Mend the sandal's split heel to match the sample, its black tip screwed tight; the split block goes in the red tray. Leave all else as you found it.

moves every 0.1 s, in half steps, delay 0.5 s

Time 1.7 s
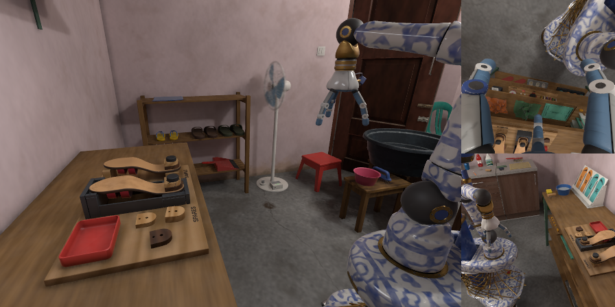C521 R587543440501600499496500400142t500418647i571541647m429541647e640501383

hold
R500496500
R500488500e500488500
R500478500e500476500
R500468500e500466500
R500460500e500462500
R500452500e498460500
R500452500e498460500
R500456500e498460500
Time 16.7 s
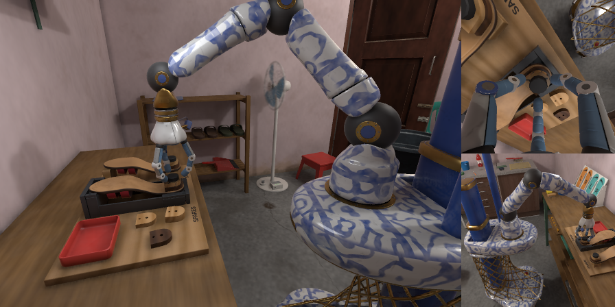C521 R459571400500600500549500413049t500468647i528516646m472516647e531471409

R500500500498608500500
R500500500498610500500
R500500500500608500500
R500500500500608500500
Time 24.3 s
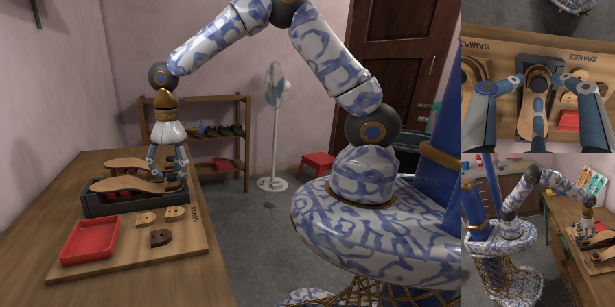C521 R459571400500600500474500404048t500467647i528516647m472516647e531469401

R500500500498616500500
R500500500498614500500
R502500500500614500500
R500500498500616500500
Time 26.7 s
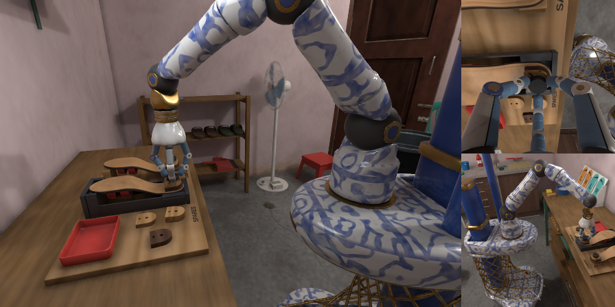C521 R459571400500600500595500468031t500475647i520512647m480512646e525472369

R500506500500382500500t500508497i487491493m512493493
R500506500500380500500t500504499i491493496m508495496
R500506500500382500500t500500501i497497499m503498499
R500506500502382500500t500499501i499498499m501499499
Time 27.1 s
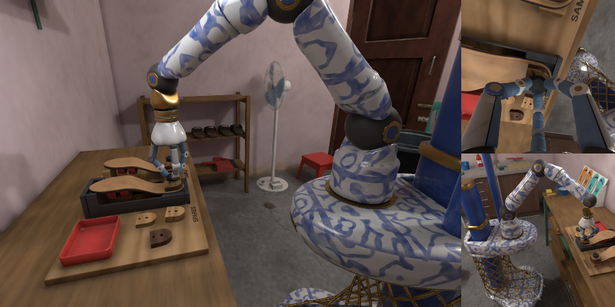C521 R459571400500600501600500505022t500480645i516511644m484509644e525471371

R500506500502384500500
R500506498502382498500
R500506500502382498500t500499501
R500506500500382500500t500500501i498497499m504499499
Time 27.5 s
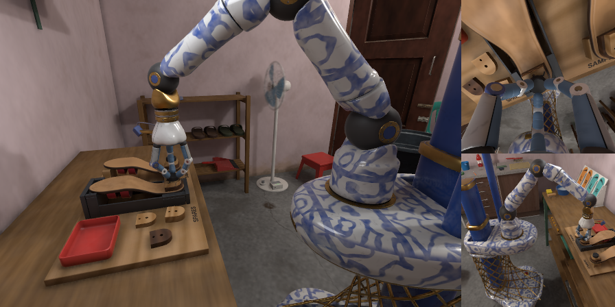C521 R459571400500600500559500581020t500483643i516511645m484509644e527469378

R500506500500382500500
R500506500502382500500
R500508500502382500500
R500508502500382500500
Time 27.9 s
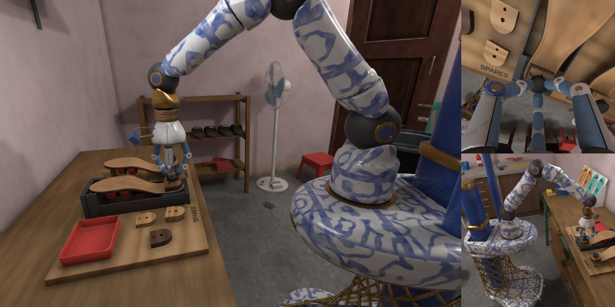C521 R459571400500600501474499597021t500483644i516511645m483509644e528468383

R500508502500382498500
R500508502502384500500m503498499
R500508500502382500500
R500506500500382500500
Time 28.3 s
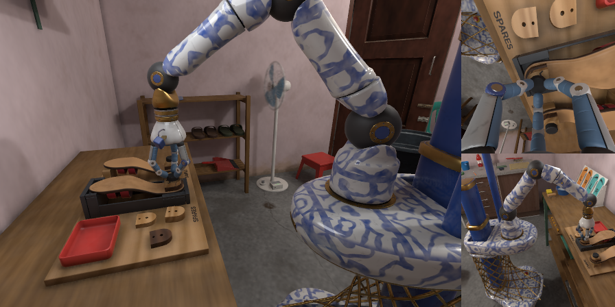C521 R459571400500600501408500539020t500483644i516511644m484510644e529467389

R500506502500382500500
R500508502502382500500
R500508502502382500500
R500506502500384500500m503498499e501512538
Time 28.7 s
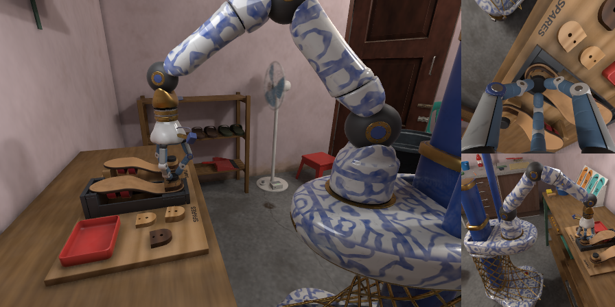C521 R459571400500600500412500453020t500483644i516511645m484510644e530468395

R500506502500382500500
R500506502500382500500
R500506500502382500500
R500508502502382500500
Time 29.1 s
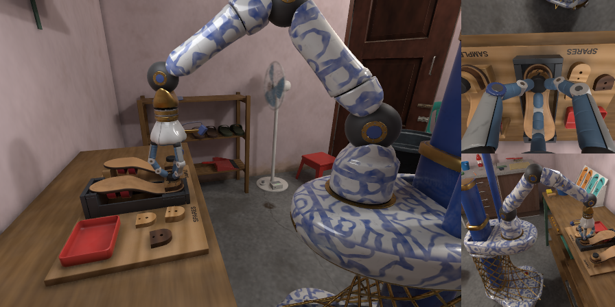C521 R459571400500600501482501402020t500483644i516511644m484510645e530469401

R500508502500382498500
R500506502500390498500
R500506500500432500500
R500508500500476500500
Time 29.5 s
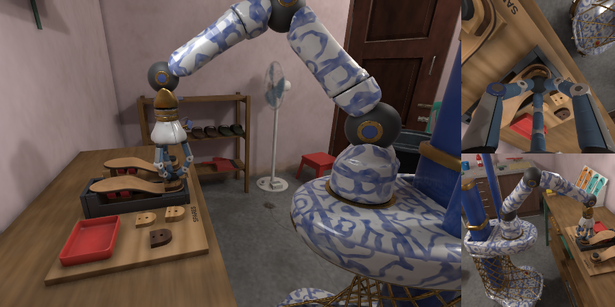C521 R459571400500600500565500424020t500483644i516511644m484509645e531471408

hold
hold
R500502500500502500500m503499499
R500500500500512500500t500496501i501500500m500501500
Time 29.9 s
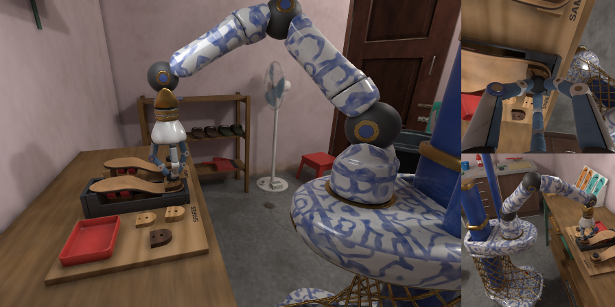C521 R459571400500600500600500501020t500483644i516510644m483509645e531474415

R500500500500552500500t500490502i508503502m493505502
R498500500500594500500t500486502i511506502m489507502
R498500500500612500500t500487502i511506502m488506502
R500498500498612500500m493504501
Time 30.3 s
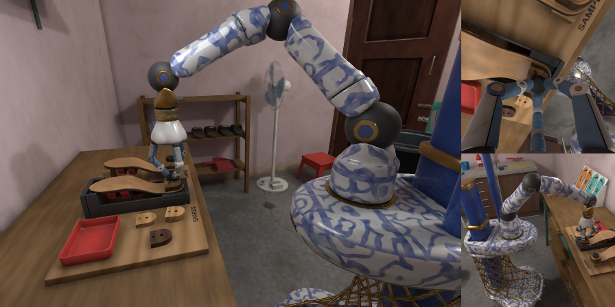C521 R459571400500600500599500512020t500483644i516510644m483509645e532474416

R500498500498614500500t500497500
R500500500500614500500
R500500500500616500500
R500500500498614500500
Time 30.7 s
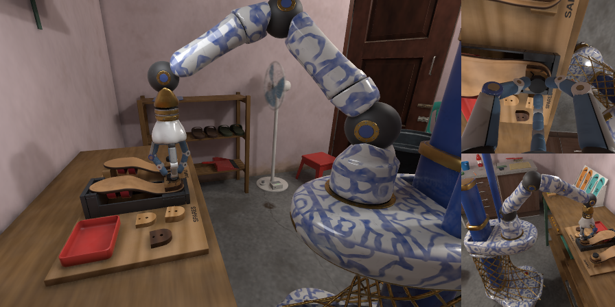C521 R459571400500600500596500473034t500474646i521512646m479512646e532473413

R500500500498612500500
R500500500500614498500
R500500500500614498500
R500500500500614500500
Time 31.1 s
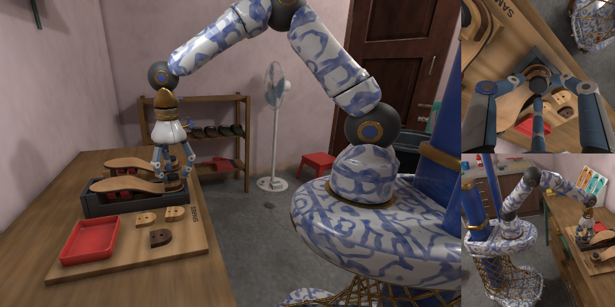C521 R459571400500600500540500409049t500467647i528516647m472516647e531470406

R500500500500614500500
R500500500498614500500
R500500502498614500500
R500500500500616500500
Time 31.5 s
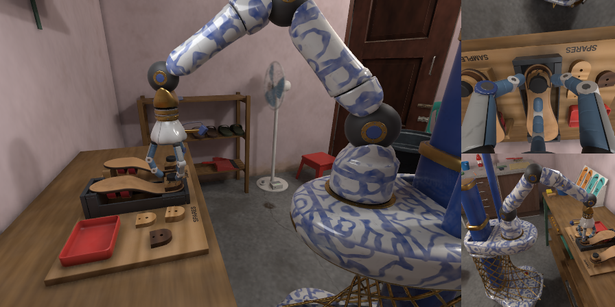C521 R459571400500600500455500411049t500467647i528516647m472516647e530468399

R500500500500616500500
R500500500500614500500
R502500500500612500500
R502500498500614500500
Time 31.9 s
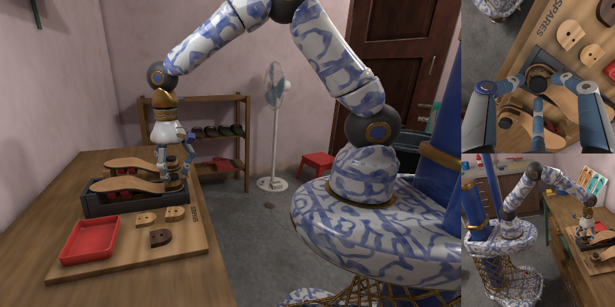C521 R459571400500600500403500478049t500467647i528516647m472516647e530468393

R500500498498614500500
R500500500498616500500
R500500500500614500500
R500500500500612500500e496504480
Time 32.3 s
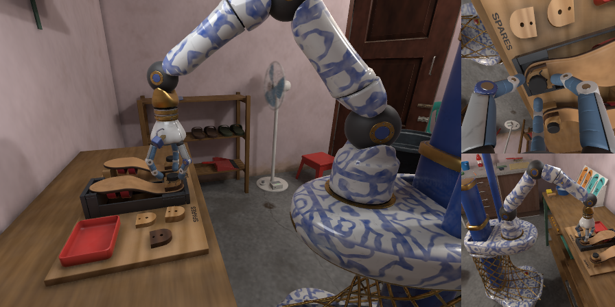C521 R459571400500600500421500561049t500467647i528516647m472516647e529467387

R500500500500614500500
R500500500500616500500t500503500i498499500m502499500
R502500498500614500500t500504499i496498499m505497499
R502500498500614500500t500510497i487493495m514492495
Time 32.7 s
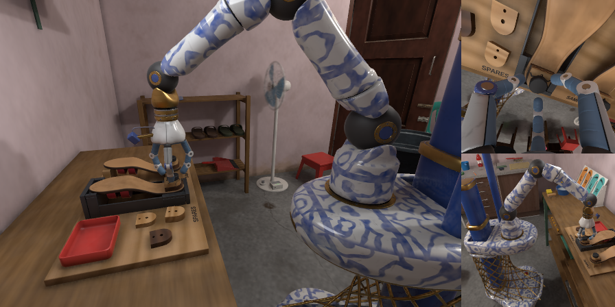C521 R459571400500600500498500600049t500467647i528516647m472516647e528468382

R500502500500614500500t500504500i497498500m504498500
R500504500500606500500t500507501i498499501m502498501
R500504500500566500500t500501502i500500503m500500503
R500500500500522500500t500503501i498499501m503498501
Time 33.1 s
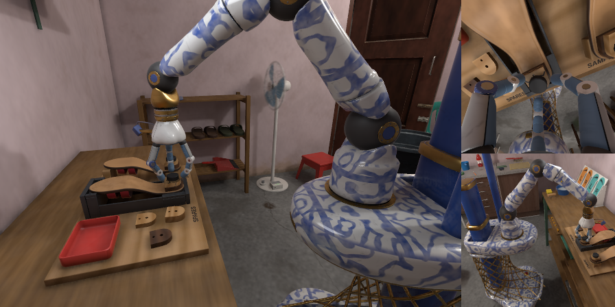C521 R459571400500600500576500565048t500468647i528516647m472516647e527469376

Rt500499500i496498500
Rt500508497i491495496m510495495
R500502500500490500500t500518491i480488488m521488487
R500502500500450500500t500524488i473484482m527484481
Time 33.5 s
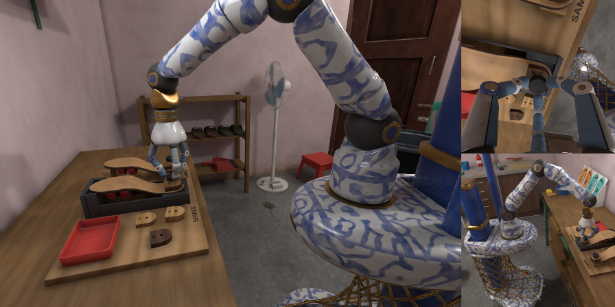C521 R459571400500600500599500485033t500475646i522512645m479512646e525471370

R500504500500408500500t500519491i479487487m522488487
R500506502500388500500t500510496i486491493m515492492
R500508502502384500500t500504499i491493496m510495496
R498508500502382500500t500500501i497496499m505498499
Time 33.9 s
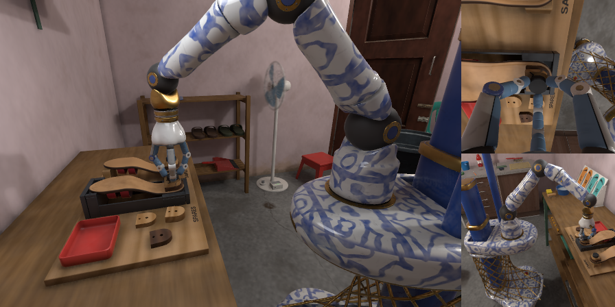C521 R459571400500600500597500476030t500476647i520512647m481511647e525471369

R498508500502382498500t500499501i498497499m503499499
R498508500500382498500
R498508500500384500500
R498508500500382500500
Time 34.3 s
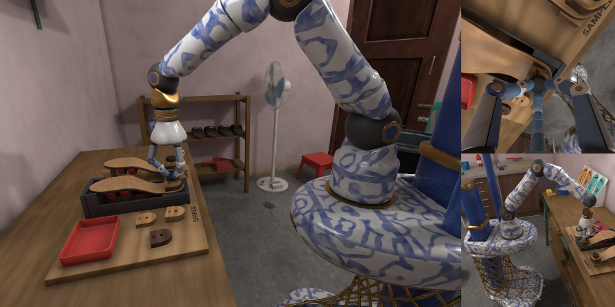C521 R459571400500600500595500533020t500483643i516511644m484508645e526470374

R500508500502382500500i499497499
R500508500502384500500
R500508500500382500500
R498508500500384500500
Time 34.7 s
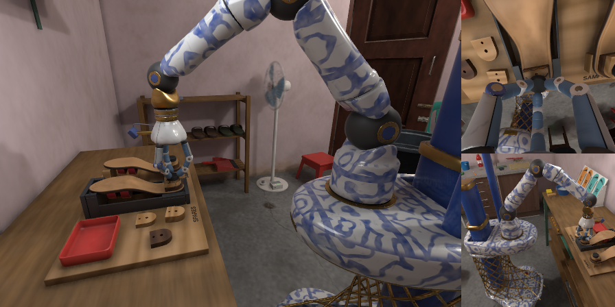C521 R459571400500600500534500594021t500483644i516511645m484509645e527468380

R500508500502384500500
R500508500502384500500
R500508500500384500500
R500508500500384498500
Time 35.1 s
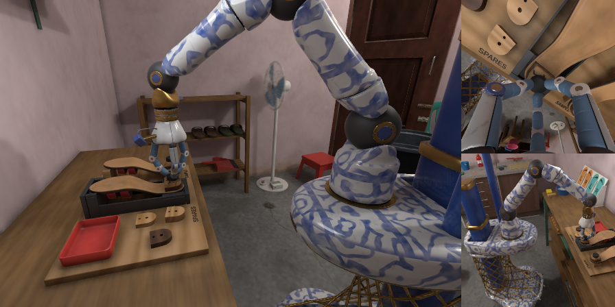C521 R459571400500600501448499586021t500483644i516511645m484509645e529468385

R500508500502384500500
R502508500502382500500e502506534
R502508500500382500500
R502508500500384500500
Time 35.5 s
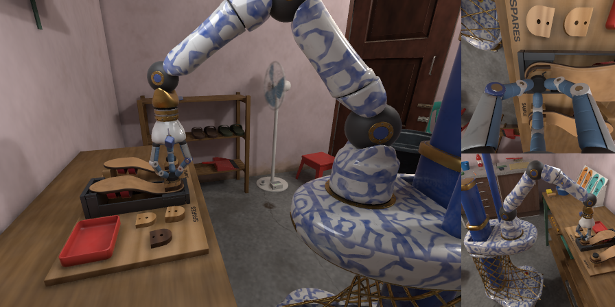C521 R459571400500600501401500515021t500483644i516511645m484509645e529468391

R502508500500382500500
R502508502502384498500
R502508502502384500500
R502508502500384500500
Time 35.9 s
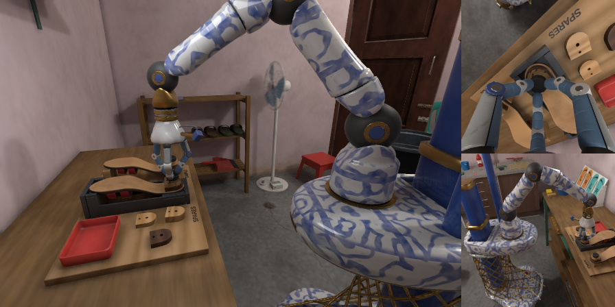C521 R459571400500600501427501432021t500483644i516511644m483509645e530468397

R500508502500384498500
R500508502502384498500
R500508500500384500500
R500508502500384500500
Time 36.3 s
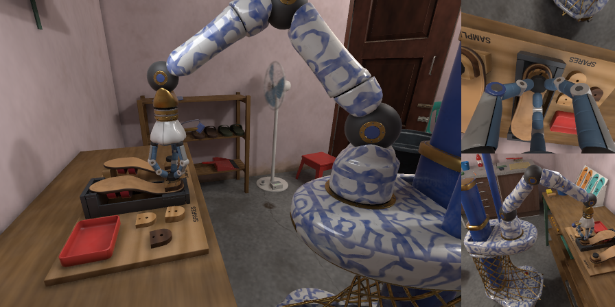C521 R459571400500600501506501400021t500483644i516511644m483508645e531470404

R500506502500392500500
R500506502500432500500
R500506500500476500500
hold
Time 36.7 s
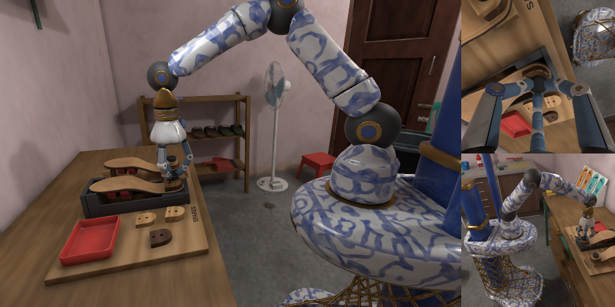C521 R459571400500600501581500441021t500483644i516511644m483508645e531472410

hold
Rt500499501m503500499
R500504502t500495502i502500501m498502501
Rt500491502i506503502m494505501
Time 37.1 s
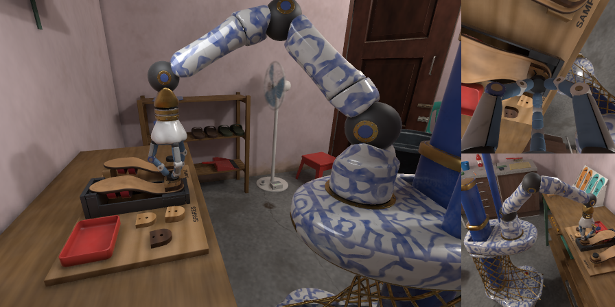C521 R459571400500600500600500509021t500483644i516511644m483508645e532474416

R498506500t500490502i508504502m492506502
R498510500500506498500t500489502i508504502m493505501
R500508500500514500500i504502501
R500504500t500498500m499501500
R500500500500504500500t500501500
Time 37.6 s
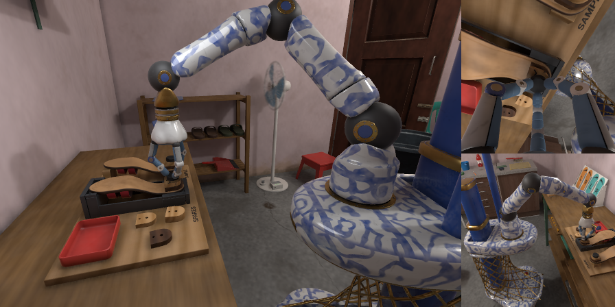C521 R459571400500600500599500511022t500482644i517510645m483509645e532474416

hold
Rt500502500i497498500m502499500
R500500500t500504500i495497500m504498500
R500502500t500504500
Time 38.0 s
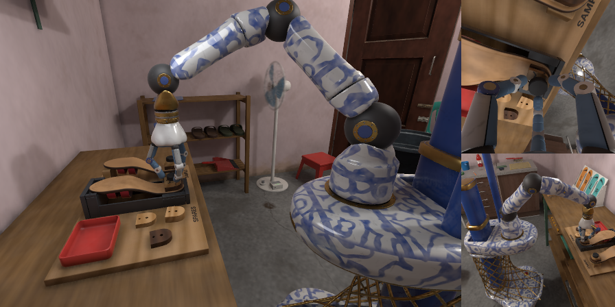C521 R459572400500600500600500505041t500471646i525514647m476514646e531475416

Rt500500501i499499499m500499500
Rt500506498i491495496m508495497
Rt500513495i484491492m516490493
Rt500514494i482490492m517490492
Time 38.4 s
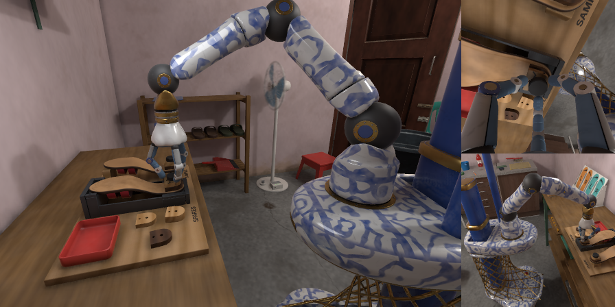C521 R459572400500600500600500504039t500472646i524514647m477514646e531475416

Ri484491492
Rt500511495i487492493m514492493
Rt500510496i488493494m513493494
Rt500509496i489494495m512493494
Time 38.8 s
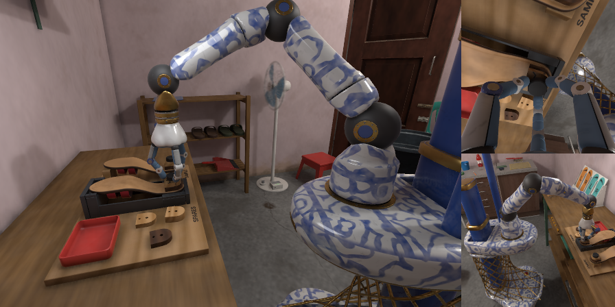C521 R459573400500600500600500504030t500476646i519511646m480511646e531475416

hold
Rt500508497m511493495
hold
R500496500
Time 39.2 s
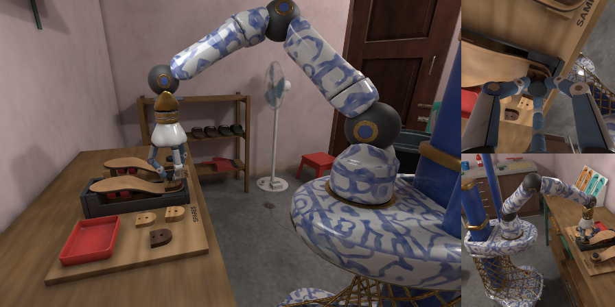C521 R459573400500600500600500504028t500477646i518510645m481511646e531475416

R500492500
R500492500
R500492500
hold
hold
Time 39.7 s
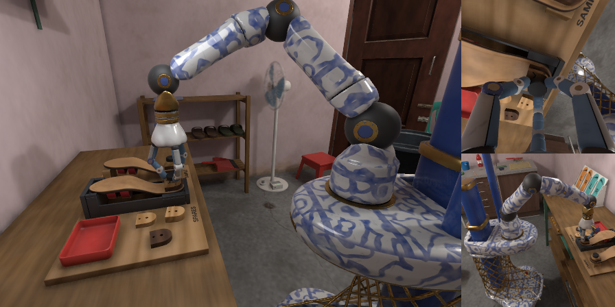C521 R459573400500600500600500504028t500477646i518510645m481511646e531475416

Ri490495496
hold
hold
R500492500t500507498i492496497m509495496
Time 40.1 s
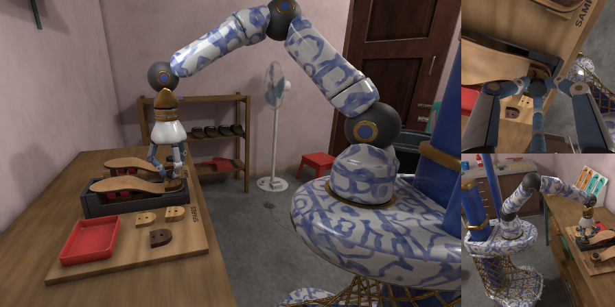C521 R459571400500600500600500504028t500476646i518510645m480511646e532474416

R502482498500502500500
R506478491500514500500
R513476479500530500500t500506498m508495497
R523486459500556500500i493496497m507495497
R532496443500580500500
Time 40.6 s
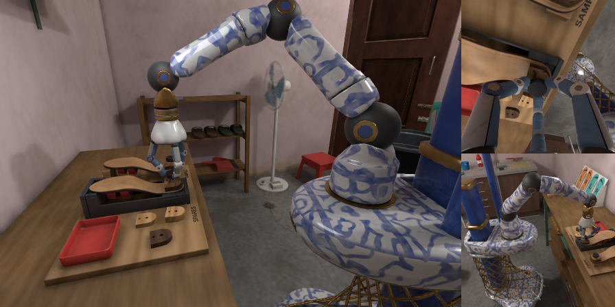C521 R459571400500600500600500504028t500476646i518510646m480511646e532474416

R537498434500594500500
R538500432498600498500i492496496m509495496
R540506430498602498500
R538516432498600500500
